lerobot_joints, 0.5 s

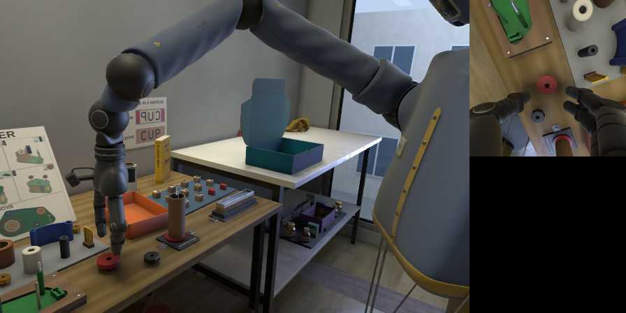R joints 119 -2 -127 87 -53 30 -130, 800 151 78, 2 0 -100, 63 -78 1, 61, tips 0 -42 177, 15 42 178, -15 41 178. Torso joints 478. Camera 460 765 438, 12 -96 -25, -99 -14 5
{"j1.pos": 119.1, "j2.pos": -1.6, "j3.pos": -127.1, "j4.pos": 86.6, "j5.pos": -53.3, "j6.pos": 29.9, "j7.pos": -129.9, "grip.pos": 40, "thumb_x.pos": 0.0, "thumb_y.pos": -42.5, "thumb_z.pos": 176.9, "index_x.pos": 15.2, "index_y.pos": 41.9, "index_z.pos": 178.2, "middle_x.pos": -15.2, "middle_y.pos": 41.0, "middle_z.pos": 177.9, "t1.pos": 477.6}

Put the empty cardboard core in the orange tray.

{"j1.pos": 126.9, "j2.pos": 11.9, "j3.pos": -122.4, "j4.pos": 105.9, "j5.pos": -52.5, "j6.pos": 18.9, "j7.pos": -120.6, "grip.pos": 41, "thumb_x.pos": 0.0, "thumb_y.pos": -42.6, "thumb_z.pos": 177.1, "index_x.pos": 15.2, "index_y.pos": 42.1, "index_z.pos": 178.3, "middle_x.pos": -15.2, "middle_y.pos": 41.2, "middle_z.pos": 177.6, "t1.pos": 477.5}
